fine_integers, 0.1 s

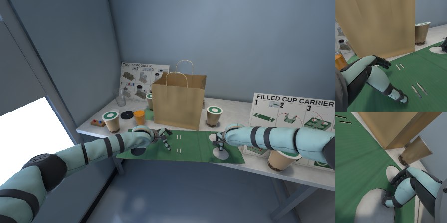R 693 -220 -3, 0 0 -100, 100 1 0, 11, tips 14 22 90, 15 54 91, 5 37 62. L 678 35 37, 7 -56 -83, -100 0 -8, 81, tips 13 10 103, 18 -88 104, 3 -89 105. Base. Head 4 22. Camera 202 7 548, 82 6 -57, 7 -100 -1
69331,-21993,-321,22129,22272,22,1113,1390,2166,9010,1471,5400,9076,514,3679,6242,67847,3516,3738,18854,-19375,6587,8060,1273,971,10315,1771,-8809,10424,345,-8861,10532,0,0,0,697,3842

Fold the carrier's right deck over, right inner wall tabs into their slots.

69235,-22032,-730,22126,22300,-48,1147,1387,1992,8951,1559,5057,9008,514,3681,5998,67880,3507,3543,18856,-19378,6583,8060,1300,1009,10296,1774,-8812,10422,350,-8924,10548,1,-1,-1,668,3842
